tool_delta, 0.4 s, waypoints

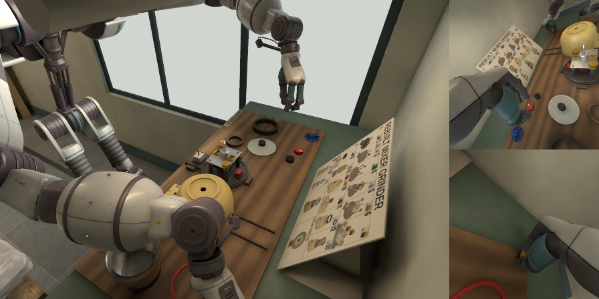R -21 591 142, -27 94 -21, 63 0 -78, 3, tips 22 41 153, 24 74 155, 9 54 93. L 220 433 814, 0 100 1, -27 -1 96, 27, tips 21 -34 153, 34 -81 155, 9 -82 154. Base. Camera 629, -1 62 78, 100 2 0

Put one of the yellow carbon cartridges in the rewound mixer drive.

R498500494500500499497t501511497i502489496m500499495 L500500500500500500499t500500501i500500500m500500500 B500499500
